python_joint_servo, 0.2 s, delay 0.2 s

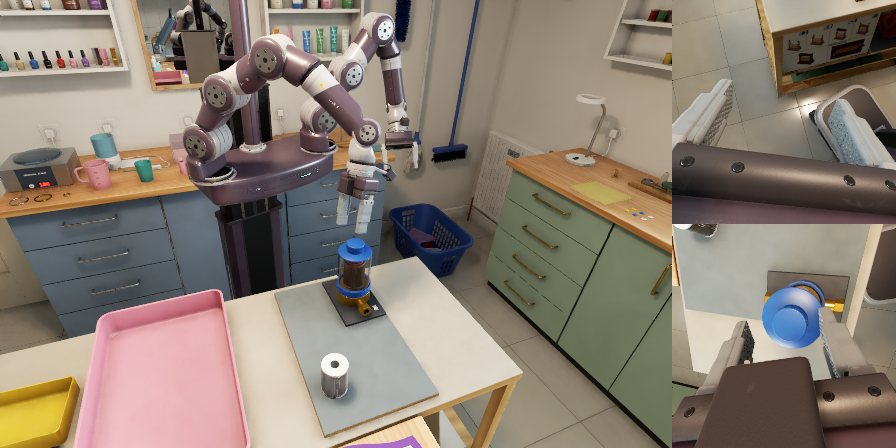R joints -34 31 14 86 -24 54 142, 466 -4 1147, 16 -30 -94, -98 3 -17, 66. L joints 79 37 -9 136 53 48 10, 237 414 1110, 54 -35 -77, -64 -76 -10, 94. Torso joints 861. Base. Camera 1068 -531 1654, -66 53 -54, 61 79 1
right.servo_j([-0.591, 0.543, 0.236, 1.504, -0.424, 0.937, 2.480])
right.gripper.move(0.066)
left.servo_j([1.387, 0.648, -0.151, 2.378, 0.933, 0.829, 0.178])
left.gripper.move(0.094)
torso.move(0.861)
base.move(0.000, 0.000, 0.000)

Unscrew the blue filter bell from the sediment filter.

right.servo_j([-0.478, 0.595, 0.235, 1.476, -0.110, 0.827, 2.171])
